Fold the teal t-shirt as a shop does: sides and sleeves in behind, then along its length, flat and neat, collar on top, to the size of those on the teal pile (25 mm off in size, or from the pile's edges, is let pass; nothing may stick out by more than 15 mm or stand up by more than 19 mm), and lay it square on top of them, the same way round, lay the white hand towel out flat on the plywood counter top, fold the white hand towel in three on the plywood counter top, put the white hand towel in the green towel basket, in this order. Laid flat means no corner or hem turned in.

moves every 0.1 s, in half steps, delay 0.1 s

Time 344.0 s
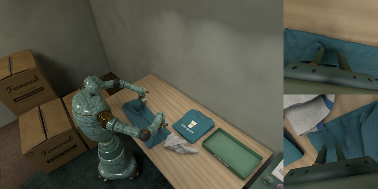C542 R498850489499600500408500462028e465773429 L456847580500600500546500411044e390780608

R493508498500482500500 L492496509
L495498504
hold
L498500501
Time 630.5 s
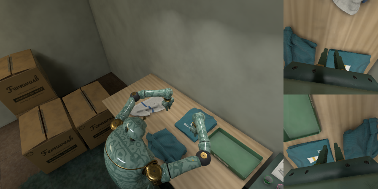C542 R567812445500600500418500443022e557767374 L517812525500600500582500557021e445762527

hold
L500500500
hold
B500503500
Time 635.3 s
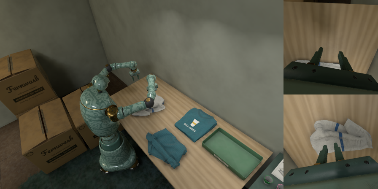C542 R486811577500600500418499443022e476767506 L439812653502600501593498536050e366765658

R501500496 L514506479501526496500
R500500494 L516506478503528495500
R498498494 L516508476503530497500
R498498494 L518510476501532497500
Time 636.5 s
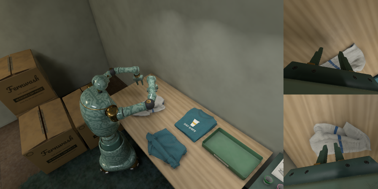C542 R486811571500600500418500443022e477767500 L452821636512599501593489464050e376777653

R500500481 L522522468503536495500
R498498482 L522524468503536495500
R500500479 L522526468503536495500
R500500479 L522526468503536495500
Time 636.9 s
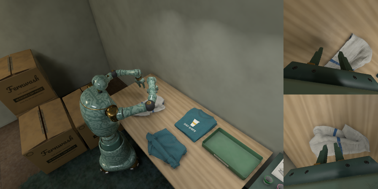C542 R486812567500600500418500443022e478768496 L457827629516599499578487439050e380783650

R500500479 L522526468501536496500
R499500477 L522526468501534496500
R499500477 L520526469503534495500
R501500475 L520524469503532495500
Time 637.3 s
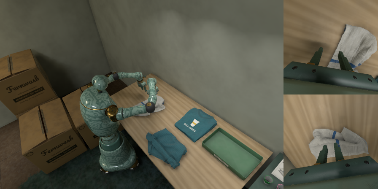C542 R487812563500600500418500443022e478768491 L462833622518598496559486420050e384788645

R499500463 L522526468501518497500
R495502451 L523532466502506499500
R495506437 L523536466
R495508428500500500500 L520538469
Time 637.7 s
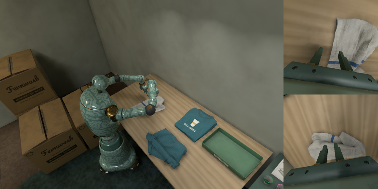C542 R486813554500600500418500443022e478769481 L467840615518598495548487413050e388793639

R493508429 L515538474499500498500
R491506436 L511536482
R490504447 L507532489
R490504455 L503530495
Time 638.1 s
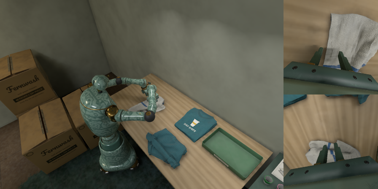C542 R485814539500600500418500443022e475770467 L470848610519598495548486413050e391797634

R491504463 L501528497
R490502468 L501524497
R491502471 L499522498
R491502478 L500518500
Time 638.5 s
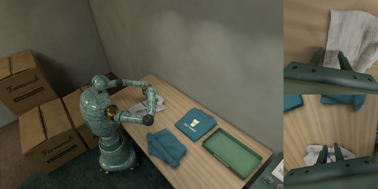C542 R483815531500600500418500443022e472771459 L471855610519598495548486413050e391800632

R494500487 L500510500
hold
L498500501
hold
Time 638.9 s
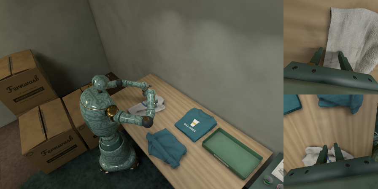C542 R482816528500600500418500443022e472771458 L471857610519598495548486413050e391801632

hold
hold
L500502500
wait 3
L497500499
hold
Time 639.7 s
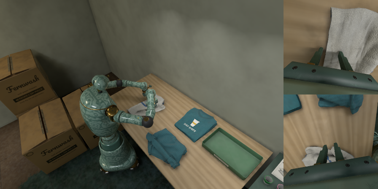C542 R482816528500600500418500443022e472771458 L471857610519598495548486413050e391801632

hold
L500500500
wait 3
L497502499
hold
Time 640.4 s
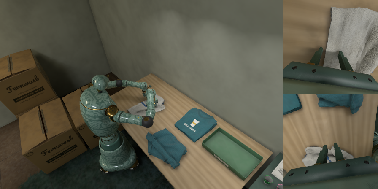C542 R482816528500600500418500443022e472771458 L471858610519598495548486413050e391801632

L500500500
hold
hold
hold
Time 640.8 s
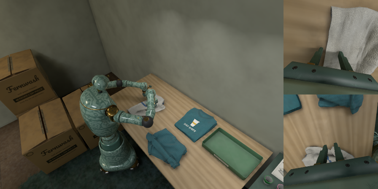C542 R482816528500600500418500443022e472771458 L471858610519598495548486413050e391801632

L498500501
L498502501
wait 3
L499504498
hold
hold
R500500500 L499506498506500505500
L499508498513498509500
hold
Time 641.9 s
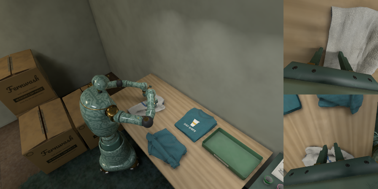C542 R482816529500600500418500443022e472771458 L471858610517599499549491413050e393801629

hold
L499502498500500500500
hold
hold
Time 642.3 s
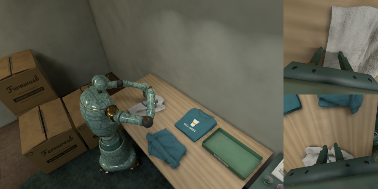C542 R482816529500600500418500443022e472771458 L471859610515599502549494413050e393800628

L498502501500500500497
hold
L498502501500500500497
hold
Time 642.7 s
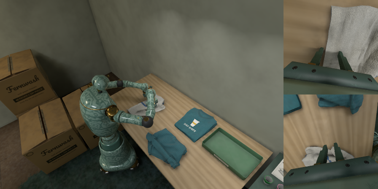C542 R482816528500600500418500443022e472771458 L471859609515599502549494413045e393800629

L498502501500500500497
hold
L498502501500500500497
hold
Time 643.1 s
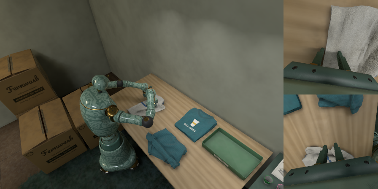C542 R482816528500600500418500443022e472771458 L471859609515599501549493413039e393801629

L498502501501500502497
hold
L500502500502500499497
hold
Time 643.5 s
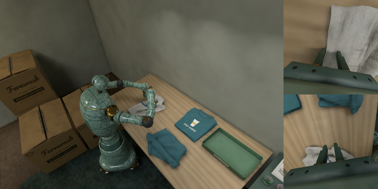C542 R482816528500600500418500443022e472771458 L471859609515599501550493413034e393800629

L499502503500500500497
hold
L499504503501500502497
hold
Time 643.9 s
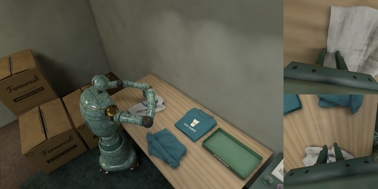C542 R482816528500600500418500443022e472771458 L471859609515599501550493413028e393800629

L498502501502500499497
hold
L499504503500500500497
hold
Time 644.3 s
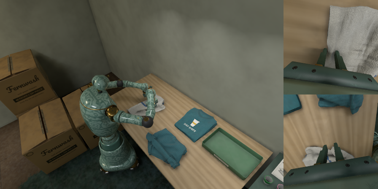C542 R482816528500600500418500443022e472771458 L471859609515599501550493413023e393801629

L499504503503500501497
hold
L499504503500500500497
L499504503500500500500
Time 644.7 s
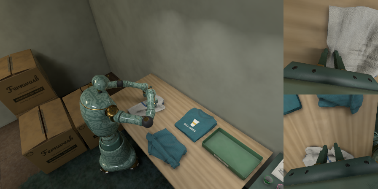C542 R482816528500600500418500443022e472771458 L471859609515599501549494413018e393800629

L499504503502500499497
hold
L499504503501500502497
hold
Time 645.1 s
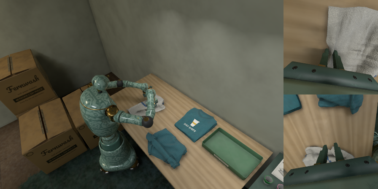C542 R482816528500600500418500443022e472771458 L471859609515599501549493413013e393800628

L499504503502500499497
L497504503502500499500
L497504503501500502497
hold
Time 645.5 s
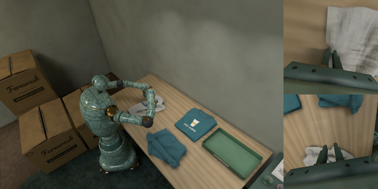C542 R482816528500600500418500443022e472771458 L471859609515599501549493413008e393800629

L499504503502500499497
hold
hold
hold
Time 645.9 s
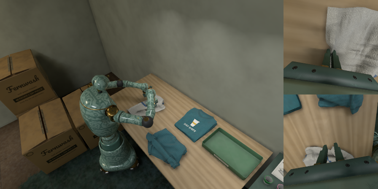C542 R482816528500600500418500443022e472771458 L471859609515599501549494413006e393800629

hold
L499504503500500500506
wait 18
L498498507504500501504
L497490511507500502500
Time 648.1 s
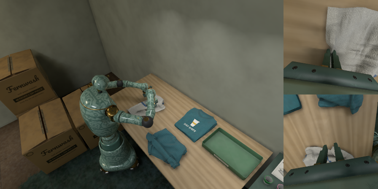C542 R482816528500600500418500443022e472771458 L471858610515599502550494413005e393800629

L498484515509498503500
L499480517511498503500
L498482520511500501500
L497484524509500501500
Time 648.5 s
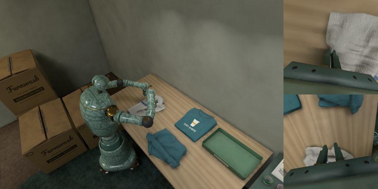C542 R482816528500600500418500443022e472771458 L471855614514599509550501414005e394798629

L497490530508498500500e497486511
L496496535507498496500
L496496541507498496500
L496496547506496494500
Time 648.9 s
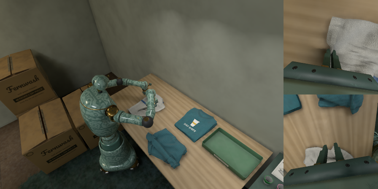C542 R482816528500600500418500443022e472771458 L470854621515598515551505414005e392796633

L498496555508496493500
L497498559508498493500
L497498566508498493500
L497498570508496493500
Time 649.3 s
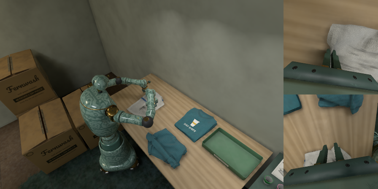C542 R482816528500600500418500443022e472771458 L470853634520596521554507416005e388796638

L496496575508496491500
L496498575508498491500
L494498575508498493500
L494498575508496493500
